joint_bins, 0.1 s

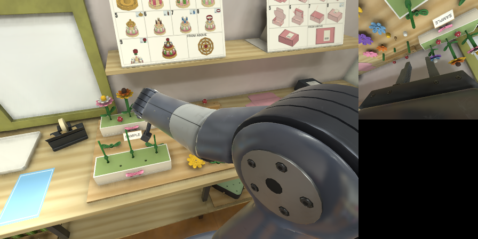R joints -21 8 101 -39 38 57, 523 89 226, 69 -14 -71, 20 98 0, 39. Torso joints 360. Base. Head -14 41. Camera 22 133 634, 73 -18 -66, -24 -97 0

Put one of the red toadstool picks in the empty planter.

136 139 122 126 123 128 98 128 128 128 128 128 128
